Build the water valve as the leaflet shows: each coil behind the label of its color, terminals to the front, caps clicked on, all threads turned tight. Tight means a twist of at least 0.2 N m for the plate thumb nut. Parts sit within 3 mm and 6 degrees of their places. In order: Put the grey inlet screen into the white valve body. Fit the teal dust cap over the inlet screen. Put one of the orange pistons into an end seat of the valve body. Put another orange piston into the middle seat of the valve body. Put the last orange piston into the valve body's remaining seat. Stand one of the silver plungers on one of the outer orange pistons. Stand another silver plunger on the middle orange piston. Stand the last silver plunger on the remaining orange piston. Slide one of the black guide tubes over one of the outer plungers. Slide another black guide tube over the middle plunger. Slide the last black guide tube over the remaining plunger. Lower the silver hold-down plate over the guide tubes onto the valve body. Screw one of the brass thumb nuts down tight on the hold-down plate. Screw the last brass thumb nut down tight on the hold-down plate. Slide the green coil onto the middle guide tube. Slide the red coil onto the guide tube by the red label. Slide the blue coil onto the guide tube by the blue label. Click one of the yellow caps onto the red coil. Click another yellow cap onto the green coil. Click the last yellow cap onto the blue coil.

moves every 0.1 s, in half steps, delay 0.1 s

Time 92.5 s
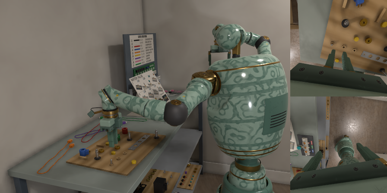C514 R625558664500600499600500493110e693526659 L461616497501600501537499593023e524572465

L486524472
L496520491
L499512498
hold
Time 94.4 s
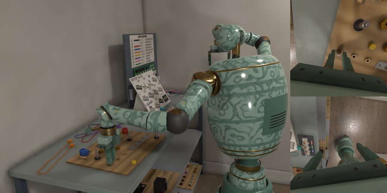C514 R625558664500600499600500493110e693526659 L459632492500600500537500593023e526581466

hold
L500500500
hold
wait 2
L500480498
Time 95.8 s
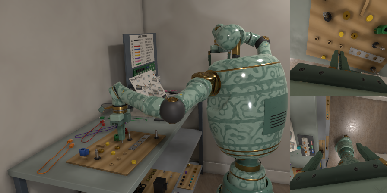C514 R625558664500600499600500493110e693526659 L471617518499600499537501593007e522570466

L555496612e450482535
L555496612e444484544
L555496612e437482557
L556496610e434484568
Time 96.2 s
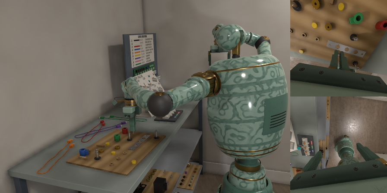C514 R625558664500600499600500493110e693526659 L483616542499600499538501593007e512566474

L556494610e433484581
L555494612
L557496613
L557496613502500499500
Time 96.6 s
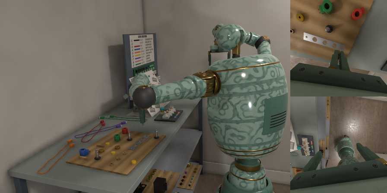C514 R625558664500600499600500493110e693526659 L495615566499600499538501593007e497562491

L555494612
L555494612
L556494610
L556494610
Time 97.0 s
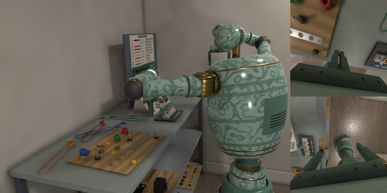C514 R625558664500600499600500493110e693526659 L507614590499600499538501593007e487559517

L555494612502500499500
L555494612
L558494611
L558496611
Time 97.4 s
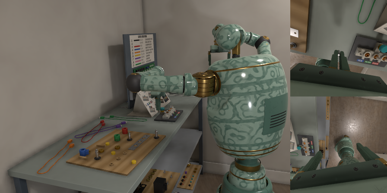C514 R625558664500600499600500493110e693526659 L519613614500600499538501593007e488557545

L556496610
L551504603
L544514591
L527530558
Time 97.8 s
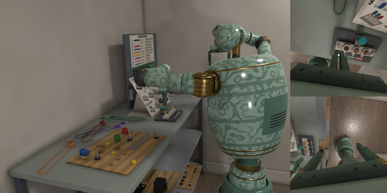C514 R625558664500600499600500493110e693526659 L530614637500600499538501593007e497555570

L512540526
L502534507
L500522502
L500510500500500500500
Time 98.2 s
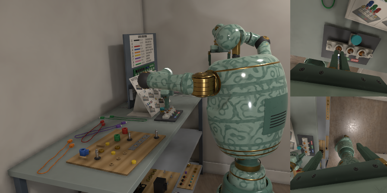C514 R625558664500600499600500493110e693526659 L533621642500600500538500593007e501560577

hold
hold
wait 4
L500502498
L500504498
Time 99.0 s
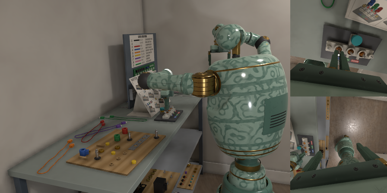C514 R625558664500600499600500493110e693526659 L533622642500600500538500593007e501561578

L499506498
L499508498
L500510498
L500510500
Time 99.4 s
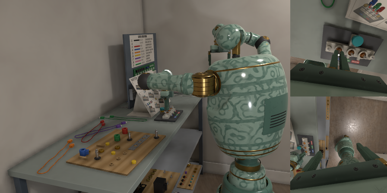C514 R625558664500600499600500493110e693526659 L533624642500600500538500593007e501562577

L500510500
L500506498
L500502498
hold
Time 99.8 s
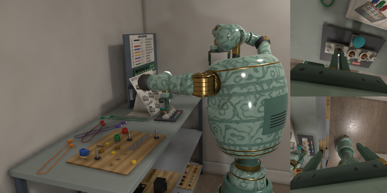C514 R625558664500600499600500493110e693526659 L533626642500600500538500593007e501563577

hold
L500500500500500500510
hold
hold
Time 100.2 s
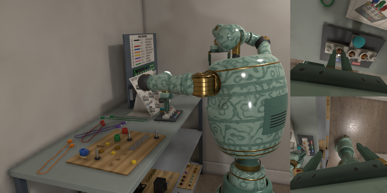C514 R625558664500600499600500493110e693526659 L533626642500600500538500593017e501563577

L502498499
hold
hold
hold
L500480500
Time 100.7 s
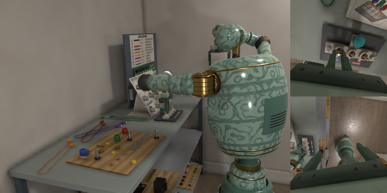C514 R625558664500600499600500493110e693526659 L533626642500600500538500593017e501563577

L498460493500500500512
L481454469
L463460442
L448476424
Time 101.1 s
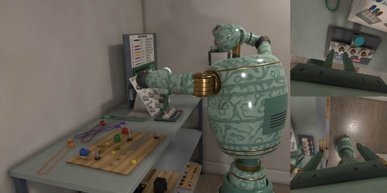C514 R625558664499600499600500493110e693526659 L530618638500600500538500593029e499559575

L444490417
L445496415
L445498413
L443498412
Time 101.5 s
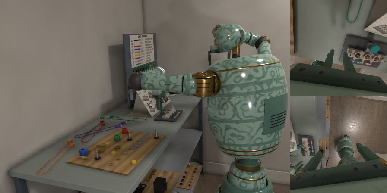C514 R625558664500600499600500493110e693526659 L518616620500600501538499593029e490557556

L443498412
L443496412
L443496414
L443498414
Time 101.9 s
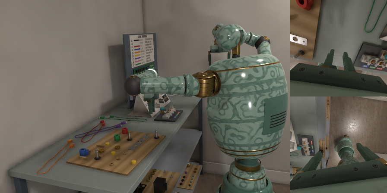C514 R625558664500600499600500493110e693526659 L506615601500600501538499593029e486558534

L443498412
L443498412
L445498413
L443496412
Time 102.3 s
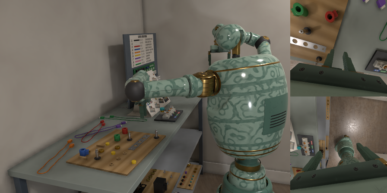C514 R625558664500600499600500493110e693526659 L493615583501600500538499593029e488560513

L443496414
L443500414
L446504417500500502500
L457514432
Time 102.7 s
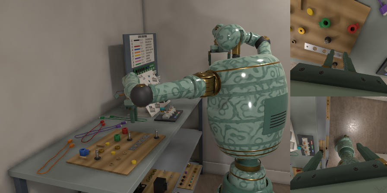C514 R625558664500600499600500493110e693526659 L481614564501600500538499593029e495561495

L470522454
L485524476
L496522493
L500512500
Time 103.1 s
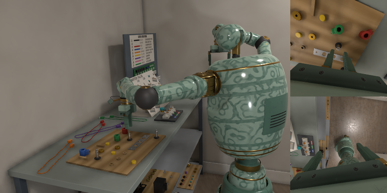C514 R625558664500600499600500493110e693526659 L475619556500600500538500593029e499562488

hold
hold
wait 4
L500516498
L499534498
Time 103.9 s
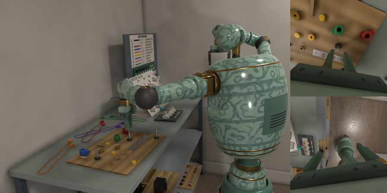C514 R625558664500600499600500493110e693526659 L475620556500600500538500593029e499562488

L497540497
L498536500
L500526500
L502516500
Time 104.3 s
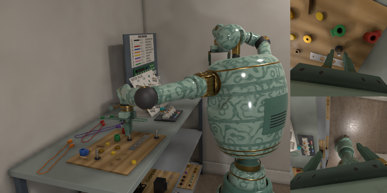C514 R625558664500600499600500493110e693526659 L475628556500600500538500593029e499562488

hold
hold
hold
L500500500500498500471
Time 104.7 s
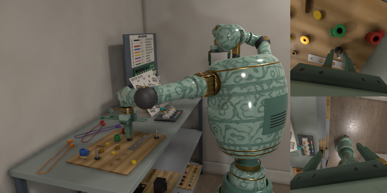C514 R625558664500600499600500493110e693526659 L475630556500600500538500593029e499562489

hold
hold
hold
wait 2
L500480498
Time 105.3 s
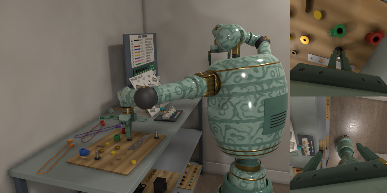C514 R625558664500600499600500493110e693526659 L475630556500600500537500593013e499562489

L503460503e500504498
L518448527
L532444553
L546460575
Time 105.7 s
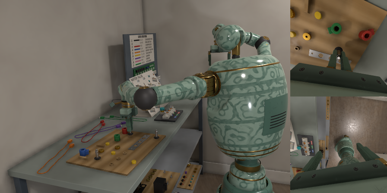C514 R625558664500600499600500493110e692527659 L477622560500600500537500593013e498563489

L554482585
L557490588e463490577
L557490588
L555488589
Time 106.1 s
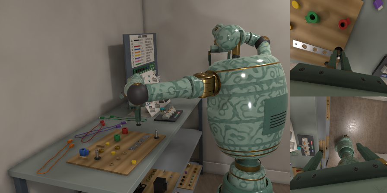C514 R625558664500600499600500493110e693526659 L489617578500600499537501593013e491561504

L557490588
L556490590
L555490589
L555488587500502498500
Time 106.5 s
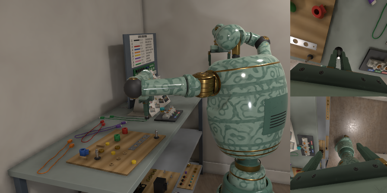C514 R625558664500600499600500493110e693526659 L499615595499600499537501593013e486559524

L557488588
L556490590
L555490589
L555488587
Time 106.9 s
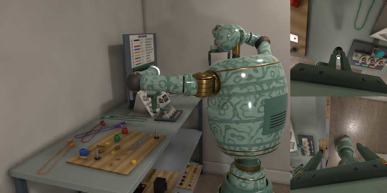C514 R625558664500600499600500493110e693526659 L513613617500600499538501593013e488556547

L555488587
L555490589
L555490589
L555490589
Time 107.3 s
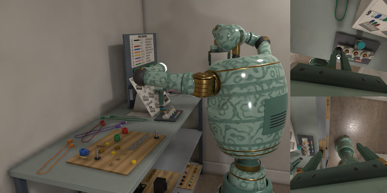C514 R625558664500600499600500493110e693526659 L525611637500600499538501593013e496554568

L555490589
L555496587
L552504583
L536516562
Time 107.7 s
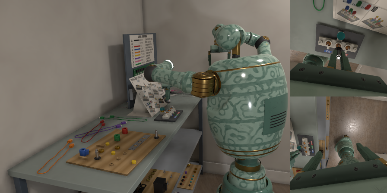C514 R625558664500600499600500493110e693526659 L537610656500600499538501593013e510553587

L522526538
L508526518502500499500
L499520504
L498510500
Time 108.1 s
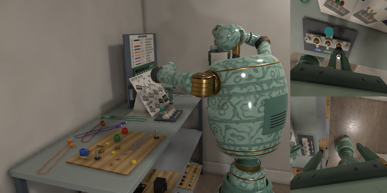C514 R625558664500600499600500493110e693526659 L542615664500600499538501593013e519556595

hold
hold
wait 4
L500500500
L496504501
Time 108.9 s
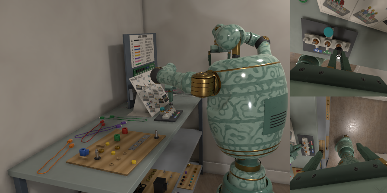C514 R625558664500600499600500493110e693526659 L542616664500600500538500593013e519557595

L495506503
L498508501
L500508500
L500508498
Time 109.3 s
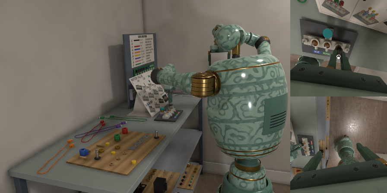C514 R625558664500600499600500493110e693526659 L541618664500600500538500593013e519558595

L500508498
L500510498
L500510498
L500508498
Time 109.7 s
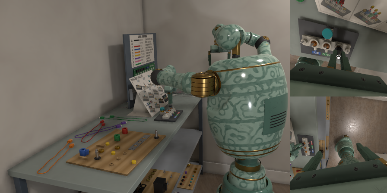C514 R625558664500600499600500493110e693526659 L541620664500600500538500593013e519560595

L500508498
L500510500
L500510500
L500508500
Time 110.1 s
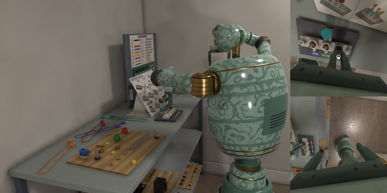C514 R625558664500600499600500493110e693526659 L541622664500600500538500593013e519561595

L500506498
L500504498
L500504498
hold
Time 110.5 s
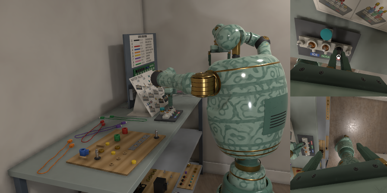C514 R625558664500600499600500493110e693526659 L541624664500600500538500593013e519562595

hold
L500500500500500500510
hold
hold
L502498499
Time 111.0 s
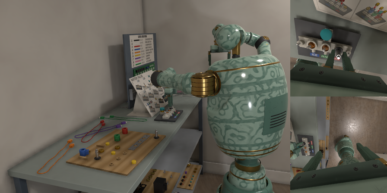C514 R625558664500600499600500493110e693526659 L541624664500600500538500593023e519562595

hold
hold
hold
L500478500
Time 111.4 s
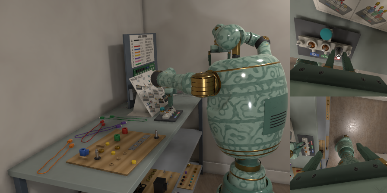C514 R625558664500600499600500493110e693526659 L541624664500600500538500593023e519562595

L497458495
L484442473
L468438447500500500505
L451458422
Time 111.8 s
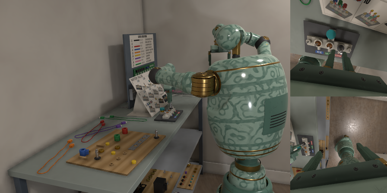C514 R625558664499600499600500493110e693526659 L539614660500600500538500593023e516558593

L439484403
L435498396
L433502395
L435504396
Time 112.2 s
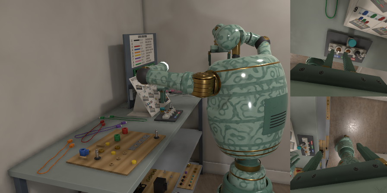C514 R625558664500600499600500493110e693526659 L525611640500600501538499593028e500553575

L435504396
L433504393
L433502393
L433502395498500501500
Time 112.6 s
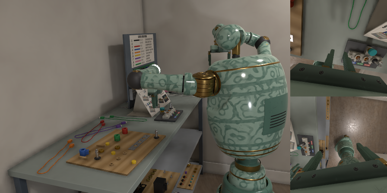C514 R625558664500600499600500493110e693526659 L511611618500600501538499593028e489554552

L433502395
L433504395
L435504396
L435504394
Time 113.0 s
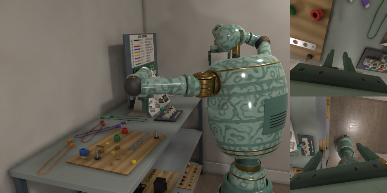C514 R625558664500600499600500493110e693526659 L497612595500600500538500593028e486557526

L433502393
L433502395
L433504395
L433504395
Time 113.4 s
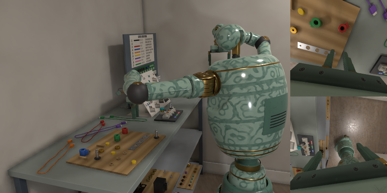C514 R625558664500600499600500493110e693526659 L482612573501600500538499593028e491560504

L433502395500500502500
L435502396
L435502394
L433502395e531512456
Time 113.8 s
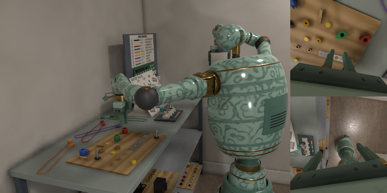C514 R625558664500600499600500493110e693526659 L468613551500600501538499593028e500562487

L433502395e526516467
L435504396e520512476
L435504396e517508481
L438504401e509506490
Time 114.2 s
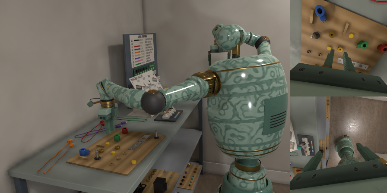C514 R625558664500600499600500493110e693526659 L453614528501600501538499593028e506565480

L442506408e503506497
L454514427e500506500
L469522451
L483524475
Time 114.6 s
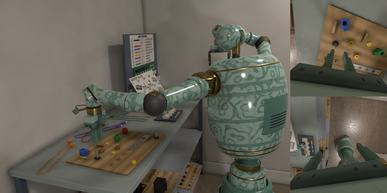C514 R625558664500600499600500493110e693526659 L442616511501600501538499593028e507566479

L496522493
hold
L500502500
hold
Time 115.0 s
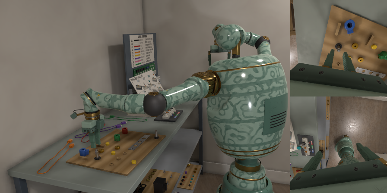C514 R625558664500600499600500493110e693526659 L441620509500600500538500593028e507567479

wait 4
L500516500
L500534500
L500540500500500502500
L500538500
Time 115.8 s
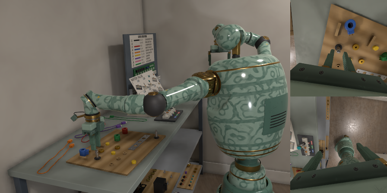C514 R625558664500600499600500493110e693526659 L441624509501600500538500593028e506567479

L500528498
L500516498
L500506500
hold
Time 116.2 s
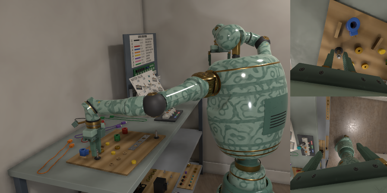C514 R625558664500600499600500493110e693526659 L441630509500600500538500593028e506567479

hold
L500500500500500500472
hold
hold
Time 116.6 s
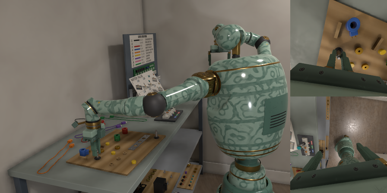C514 R625558664500600499600500493110e693526659 L441630509500600500538500593014e506567479

hold
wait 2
L502480499e502506499
L507460506
L526452537
